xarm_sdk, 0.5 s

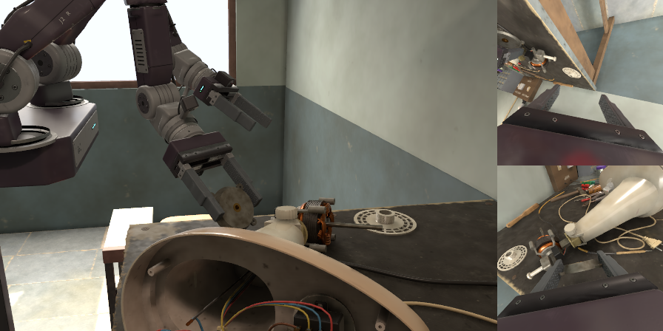R 438 -323 77, 47 -67 -58, -82 -58 0, 78. L 526 -56 159, 68 -52 -51, 53 84 -14, 90. Camera 331 -1040 374, 17 94 -30, 98 -18 0
right.set_servo_cartesian([437.8, -322.8, 77.1, 179.6, -54.4, -54.5])
right.set_gripper_position(603)
left.set_servo_cartesian([526.4, -55.9, 159.4, -164.8, 58.0, 160.4])
left.set_gripper_position(697)

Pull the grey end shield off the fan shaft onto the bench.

right.set_servo_cartesian([425.3, -307.4, 30.5, 179.7, -54.1, -54.5])
right.set_gripper_position(578)
left.set_servo_cartesian([525.4, -55.3, 159.8, -164.8, 58.1, 160.4])
